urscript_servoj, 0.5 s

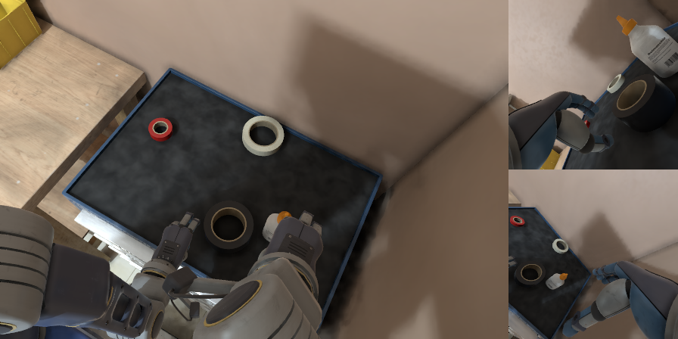R joints 10 -19 -14 112 12 53 -29, 518 -244 394, 0 0 -100, 100 0 0, 81, tips 13 -10 103, 18 89 104, 3 90 105, -11 90 102. L joints -44 30 12 145 69 -71 -8, 543 -67 85, 49 11 -87, -85 -18 -50, 42, tips 13 -12 104, 20 -67 105, 5 -66 105, -8 -34 56. Torso joints 635. Camera 404 -229 850, 41 14 -90, 48 -88 8
servoj([0.1695, -0.3348, -0.2456, 1.9620, 0.2156, 0.9206, -0.5057]) # right
rq_move(0) # right
set_thumb([0.013, -0.010, 0.103]) # right
set_index([0.018, 0.089, 0.104]) # right
set_middle([0.003, 0.090, 0.105]) # right
set_ring([-0.011, 0.090, 0.102]) # right
servoj([-0.7728, 0.5270, 0.2126, 2.5303, 1.2108, -1.2345, -0.1395]) # left
rq_move(122) # left
set_thumb([0.013, -0.012, 0.104]) # left
set_index([0.020, -0.067, 0.105]) # left
set_middle([0.005, -0.066, 0.105]) # left
set_ring([-0.008, -0.034, 0.056]) # left
set_torso([0.635])

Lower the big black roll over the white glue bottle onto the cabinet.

servoj([-0.7091, 0.5295, 0.1851, 2.5191, 0.8366, -1.1700, -0.1452]) # left
rq_move(121) # left
set_index([0.020, -0.066, 0.105]) # left
set_middle([0.005, -0.067, 0.106]) # left
set_ring([-0.009, -0.034, 0.055]) # left
